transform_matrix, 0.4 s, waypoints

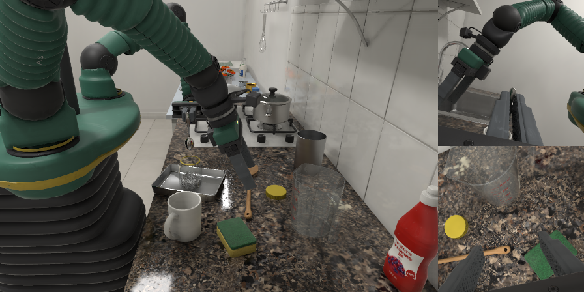R 492 -168 158, 42 2 -91, -12 -99 -8, 76. L 344 13 237, -1 -99 14, -100 1 0, 7. Base. Camera 391 -767 496, 5 91 -41, 100 -5 1
right matrix: 0.900 -0.124 0.417 0.492 -0.147 -0.989 0.023 -0.168 0.410 -0.083 -0.908 0.158; gripper: 0.076
left matrix: 0.000 -1.000 -0.010 0.344 0.136 0.010 -0.991 0.013 0.991 -0.001 0.136 0.237; gripper: 0.007
base: 0.000 0.000 0.000

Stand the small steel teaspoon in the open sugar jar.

right matrix: 0.900 -0.124 0.417 0.493 -0.147 -0.989 0.023 -0.168 0.410 -0.082 -0.909 0.158
left matrix: 0.001 -1.000 -0.010 0.345 0.137 0.010 -0.991 0.018 0.991 -0.001 0.137 0.184; gripper: 0.000
